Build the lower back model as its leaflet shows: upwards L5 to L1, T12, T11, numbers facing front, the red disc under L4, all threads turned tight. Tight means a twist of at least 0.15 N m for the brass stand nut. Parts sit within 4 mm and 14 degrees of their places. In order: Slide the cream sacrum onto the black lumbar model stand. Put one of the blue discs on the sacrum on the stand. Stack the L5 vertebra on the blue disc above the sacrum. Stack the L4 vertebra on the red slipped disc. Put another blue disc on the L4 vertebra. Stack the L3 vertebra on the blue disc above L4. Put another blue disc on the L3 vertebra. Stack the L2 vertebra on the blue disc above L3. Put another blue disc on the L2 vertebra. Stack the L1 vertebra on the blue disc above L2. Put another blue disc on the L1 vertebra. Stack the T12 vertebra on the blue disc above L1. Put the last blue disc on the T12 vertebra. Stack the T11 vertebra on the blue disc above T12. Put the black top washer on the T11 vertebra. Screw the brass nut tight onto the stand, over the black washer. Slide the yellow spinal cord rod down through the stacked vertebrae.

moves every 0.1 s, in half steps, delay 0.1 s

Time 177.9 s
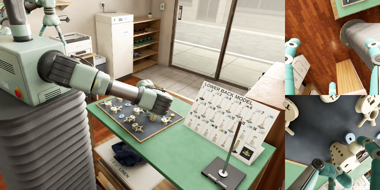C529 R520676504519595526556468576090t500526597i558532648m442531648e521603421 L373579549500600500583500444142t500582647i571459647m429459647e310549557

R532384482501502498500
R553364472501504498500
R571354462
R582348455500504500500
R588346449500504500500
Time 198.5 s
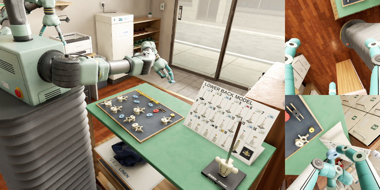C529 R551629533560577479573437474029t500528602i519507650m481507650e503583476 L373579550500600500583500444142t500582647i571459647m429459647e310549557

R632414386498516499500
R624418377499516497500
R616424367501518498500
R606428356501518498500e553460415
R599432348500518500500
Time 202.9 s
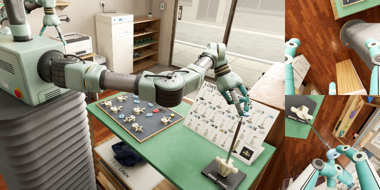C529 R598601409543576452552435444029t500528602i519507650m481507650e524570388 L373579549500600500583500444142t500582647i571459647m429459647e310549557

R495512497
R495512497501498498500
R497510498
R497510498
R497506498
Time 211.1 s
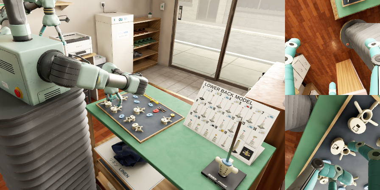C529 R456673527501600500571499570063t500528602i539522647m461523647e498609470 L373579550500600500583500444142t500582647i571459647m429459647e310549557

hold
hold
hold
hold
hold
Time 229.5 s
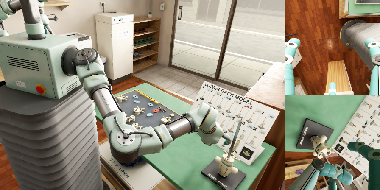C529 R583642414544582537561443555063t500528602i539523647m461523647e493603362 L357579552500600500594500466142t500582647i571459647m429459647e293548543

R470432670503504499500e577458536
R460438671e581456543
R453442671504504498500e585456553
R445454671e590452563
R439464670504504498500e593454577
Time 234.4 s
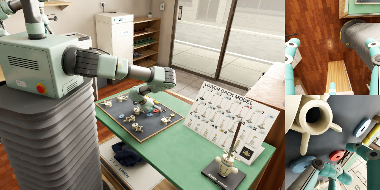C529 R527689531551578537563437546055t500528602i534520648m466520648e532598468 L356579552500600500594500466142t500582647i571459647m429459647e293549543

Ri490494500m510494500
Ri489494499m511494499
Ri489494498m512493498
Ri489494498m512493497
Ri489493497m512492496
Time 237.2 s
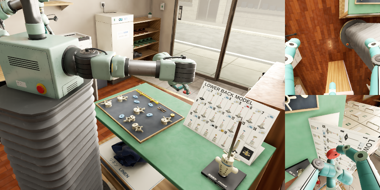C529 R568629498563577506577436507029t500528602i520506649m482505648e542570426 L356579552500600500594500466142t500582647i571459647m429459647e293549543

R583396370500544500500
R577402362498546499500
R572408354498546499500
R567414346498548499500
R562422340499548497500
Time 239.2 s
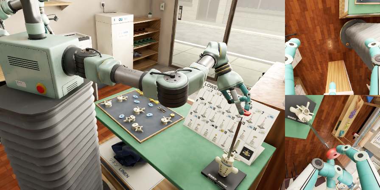C529 R599600409544576452551435443029t500528602i520506649m482505648e527569385 L357579552500600500594500466142t500582647i571459647m429459647e293549543

hold
hold
hold
R496496500
hold
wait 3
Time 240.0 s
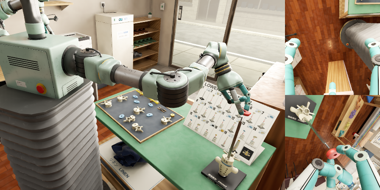C529 R598600409543576452551435443029t500528602i520506649m482505648e527569385 L357579551500600500594500466142t500582647i571459647m429459647e293549543

R497500498498498499500
R495504497498496499500
R495508497497494498500
R493510496497494498500
R495512497496492500500
R495512497496492500500
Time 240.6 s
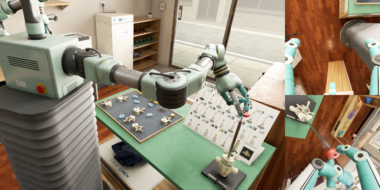C529 R598601408545575452552434446029t500528602i520506649m482505648e526569384 L357579551500600500594500466142t500582647i571459647m429459647e293549543

R495512497
R495512497498496499500
R497512498
R497510498
hold
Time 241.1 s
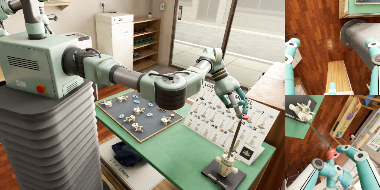C529 R598604408547574452554433449029t500528602i520506649m482505648e525569383 L357579551500600500594500466142t500582647i571459647m429459647e293549543

R497502498
hold
hold
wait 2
R497504498
R497512498498500499500
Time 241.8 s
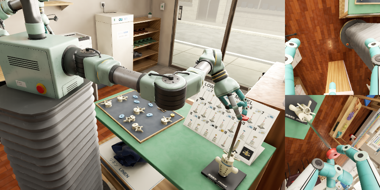C529 R598605408547574452554433449029t500528602i520507649m483505648e525569383 L357579551500600500594500466142t500582647i571459647m429459647e293549543

R497526498
R497538498497498498500
R497554498e500512500 Le500500500
R497566498e501516503
R497578498
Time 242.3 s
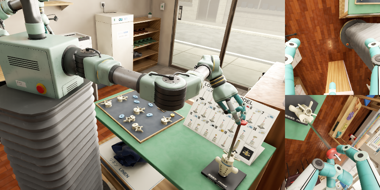C529 R598612408548573452554432451029t500528602i520506649m483505648e524570382 L357579552500600500594500466142t500582647i571459647m429459647e293549543

R497586498
R497590498
R496594500
R497594498e511508516
R497594498e514512523
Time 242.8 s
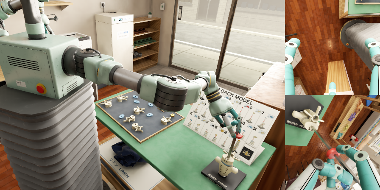C529 R598629408548573451554432451029t500528602i520506649m483505648e525572383 L357579551500600500594500466142t500582647i571459647m429459647e293549543

R497594498500500500500e516510524
R496592500e519510530
R497590498
R497586498
R497572498
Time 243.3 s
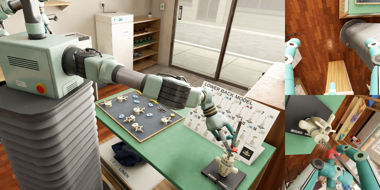C529 R598648408548573451554431451029t500528602i520506649m483504648e528574388 L357579552500600500594500466142t500582647i571459647m429459647e293548543

R496558500
R497540498
R497526498
hold
hold
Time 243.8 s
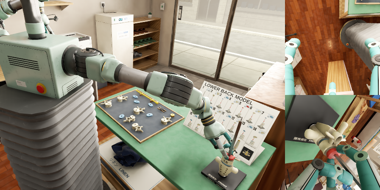C529 R598658408548573451554431451029t500528602i520506649m483504648e531574393 L357579552500600500594500466142t500582647i571459647m429459647e293548543

hold
hold
Ri508505500m492505500
Rm493504499
Ri508504499
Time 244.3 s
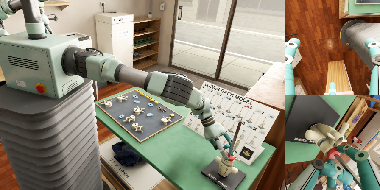C529 R598659408548573451554432451032t500528602i523508649m481506648e532574394 L357579551500600500594500466142t500582647i571459647m429459647e293548543

Ri508506499m492506499
Ri507507499m492508500
Ri507508499m492509500
Ri508508499m491508500
Rm490507500
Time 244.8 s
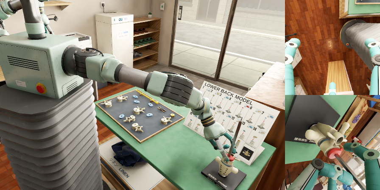C529 R598659408548573451554432451051t500528602i534518648m470516647e532574394 L357579551500600500594500466142t500582647i571459647m429459647e293548543

Rm493505500
hold
hold
R489492507
R481484516
R462472531
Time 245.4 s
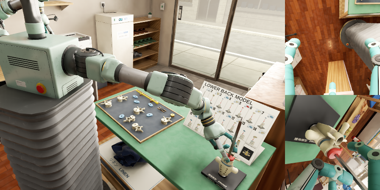C529 R598659408548573451554432451062t500528602i539522647m462522647e532574394 L357579551500600500594500466142t500582647i571459647m429459647e293548543

R445460546
R428446563502498501500e495500490
R414436581504498505500e497500493
R410426599511494512500e499498497
R411422617518490521500e505498508
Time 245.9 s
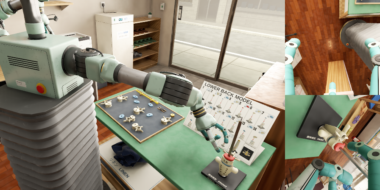C529 R588652417548574452555432451062t500528602i539522647m462522647e530573391 L357579551500600500594500466142t500582647i571459647m429459647e293549543

R414418630526486530500e509496515
R416418639531484538500e515498526
R416418643535482543500
R412418645535480545500
R406422644534478544500
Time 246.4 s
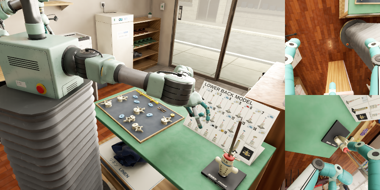C529 R571638442537588469569452446062t500528602i539522647m462522647e531573394 L357579552500600500594500466142t500582647i571459647m429459647e293548543

R399424644532474543500
R393430641527472543500
R390436639524470541500
R388446638520462536500
R389458641514454530500
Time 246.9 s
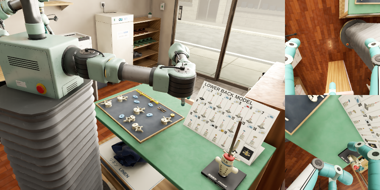C529 R552624470513599492587484453062t500528602i539522647m462522647e537570405 L357579552500600500594500466142t500582647i571459647m429459647e293549543

R389480641508444521500
R390504639504436512500e522484639
R389538629501432506500e516490642
R388564619502430501500e508502642
R391590604502434501500
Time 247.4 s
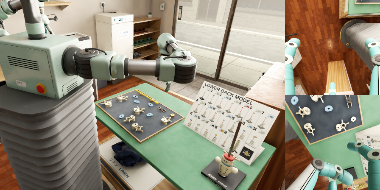C529 R532622497501600499599499486062t500528602i539522647m462522647e542568428 L357579552500600500594500466142t500582647i571459647m429459647e293548543

R392610591502438501500
R395624581502442501500
R396636572502444501500
R399642564502448501500
R402646555502450501500
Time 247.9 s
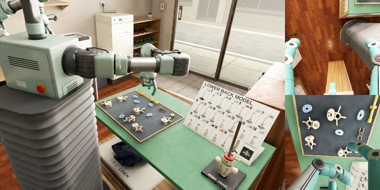C529 R511642516500600499596500528062t500528602i539522647m462522647e541574453 L356579552500600500594500466142t500582647i571459647m429459647e293549543

R410644546502456501500
R423634537503462499500
R445608525503474499500
R467578512503484499500
R485546505
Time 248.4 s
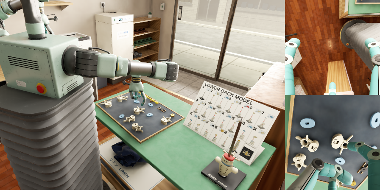C529 R495669525500600499584500554062t500528602i539522647m462522647e534590470 L356579552500600500594500466142t500582647i571459647m429459647e293549543

hold
hold
hold
hold
hold
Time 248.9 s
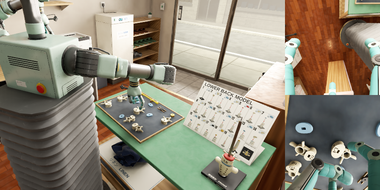C529 R493675526500600500583500556062t500528602i539522647m462522647e532594471 L356579552500600500594500466142t500582647i571459647m429459647e293549543

hold
hold
R502498497
hold
hold
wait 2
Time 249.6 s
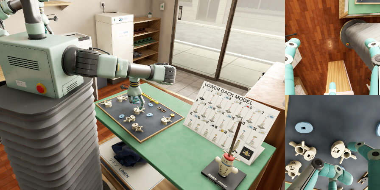C529 R494675526500600500583500556062t500528602i539522647m462522647e532594471 L356579552500600500594500466142t500582647i571459647m429459647e293549543

R499508497
R499520497
R499536497500498500500
R501548498
R501546498
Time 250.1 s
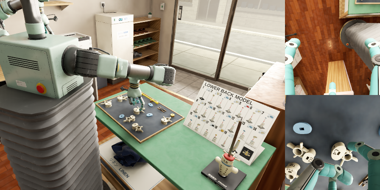C529 R494678526500600500583500556062t500528602i539522647m462522647e532596471 L356579552500600500594500466142t500582647i571459647m429459647e293549543

R499538497
R499522497
hold
hold
hold
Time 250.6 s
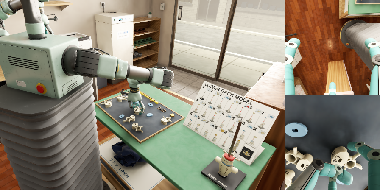C529 R494685526500600500582500557062t500528602i539522647m462522647e530600471 L356579552500600500594500466142t500582647i571459647m429459647e293549543

hold
Ri489494500m511494500
hold
Ri489494500m511494500
Ri491495499m509495499
Ri488494499m511494499
Rm512495498
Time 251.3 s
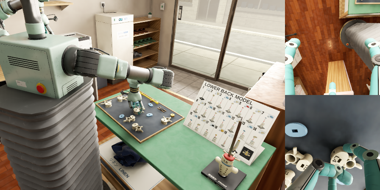C529 R494685526500600500582500557048t500528602i530516648m470516648e530600471 L356579552500600500594500466142t500582647i571459647m429459647e293549543

Ri489497498m511497498
Ri489499498m511499498
hold
hold
R499486497
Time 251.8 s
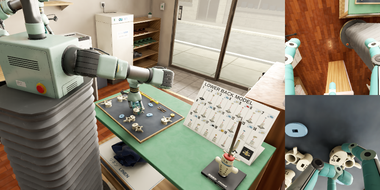C529 R494684526500600500582500557046t500528602i529514649m471514648e530600471 L356579552500600500594500466142t500582647i571459647m429459647e293549543

R501470498
R505440492
R513412482
R529390457
R547376432500498500500
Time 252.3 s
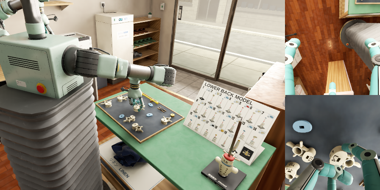C529 R495676525500600500582499557046t500528602i530514649m471514648e532596470 L356579552500600500594500466142t500582647i571459647m429459647e293549543

R562370411
R571368398500496500500
R575366391500496500500
R574366388
R574364388498496499500
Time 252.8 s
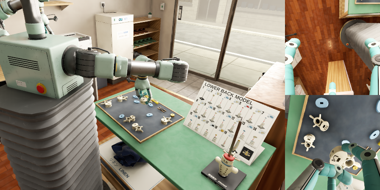C529 R507652508501600501581499558046t500528602i530514649m471514648e541581450 L356579551500600500594500466142t500582647i571459647m429459647e293549543

R574364388498496499500
R579366389498494499500
R585368390
R591372392500494500500
R597378393
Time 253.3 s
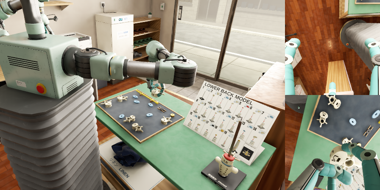C529 R522626487501600501580498561046t500528602i530514649m471514648e541570422 L356579552500600500594500466142t500582647i571459647m429459647e293549543

R607386392500496500500
R614394392498496499500
R624404391498496499500
R627414391499494497500
R630426385e473478445 Le503500502
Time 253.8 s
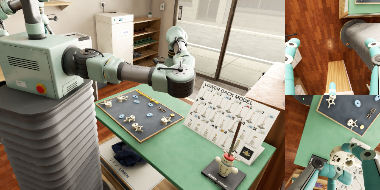C529 R543606467501600502578498563046t500528602i530514649m471514648e535569401 L356579551500600500594500466142t500582647i571459647m429459647e293549543

R632436379e472466450
R633446373498496499500e472452454
R631452369e478450467
R627460364499496497500e479452473
R623468360499496497500e483454482
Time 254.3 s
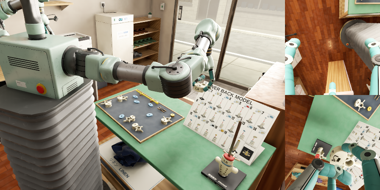C529 R568595444501600502576498565046t500528602i530514649m471514648e530563391 L357579551500600500594500466142t500582647i571459647m429459647e293549543

R615476353e487460490
R609482347499496497500
R603488350
R593496358500496496500e523506535
R571516389499498497500e524510536
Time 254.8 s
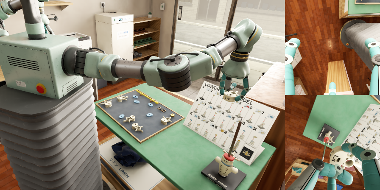C529 R590591417501600503575497567046t500528602i530514649m471514648e528557389 L357579551500600500594500466142t500582647i571459647m429459647e293549543

R547530421e516520527
R525536456e510518514
R509532478
R501520491
hold
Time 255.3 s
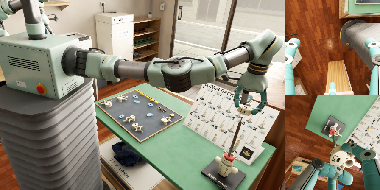C529 R598597404502600502574497567046t500528602i530514649m471514648e531559394 L357579552500600500594500466142t500582647i571459647m429459647e293549543

hold
hold
R498498499
hold
hold
hold
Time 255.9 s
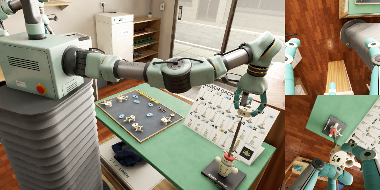C529 R598598404502600502574497567046t500528602i530514649m471514648e531560393 L357579551500600500594500466142t500582647i571459647m429459647e293549543

R496500500
R494504499500502500500
R494508499
R495512497501504498500
R497512498
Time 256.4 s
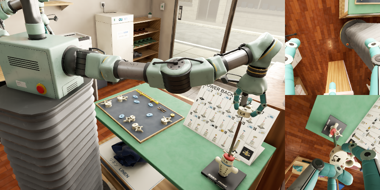C529 R598599404502600502574497567046t500528602i530514649m471514648e530560392 L357579551500600500594500466142t500582647i571459647m429459647e293549543

R497512498503504499500
R496512500
R496510500
R496508500500500500500
hold
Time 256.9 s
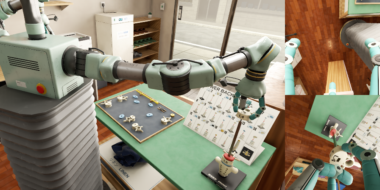C529 R598602404503600503576496565046t500528602i530514649m471514648e530561391 L357579551500600500594500466142t500582647i571459647m429459647e293549543

R497500498
hold
hold
hold
hold
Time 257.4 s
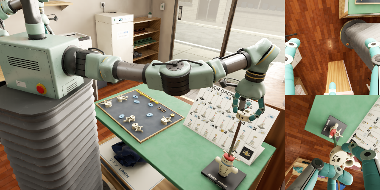C529 R598603404502600503576496565046t500528602i530514649m471514648e529561391 L357579551500600500594500466142t500582647i571459647m429459647e293549543

R494496499
hold
hold
R496496500
hold
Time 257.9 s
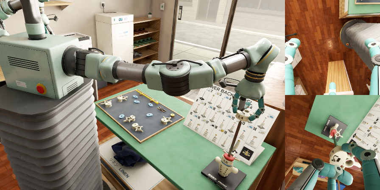C529 R598603404502600503576496565046t500528602i530514649m471514648e529561390 L357579551500600500594500466142t500582647i571459647m429459647e293549543

hold
R496502500
R497510498
R497522498503500495500
R497528498508500491500
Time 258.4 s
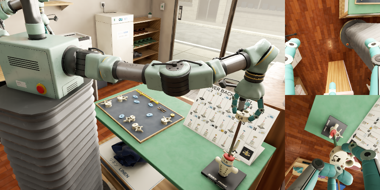C529 R598604404502600503576496565046t500528602i530514649m471514648e529561390 L357579552500600500594500466142t500582647i571459647m429459647e293549543

R493530496516500482500
R493528493524500473500
R491526492531500465500e436554413
R491524492534500460500
R492524495538500458500
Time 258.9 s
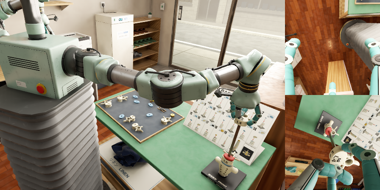C529 R598610404517597515574478564046t500528602i530514649m471514648e522565380 L357579551500600500594500466142t500582647i571459647m429459647e293549543

R490528496538500458500
R492542497533500462500
R494562499526500469500
R496586500517500480500e459598486
R497608501
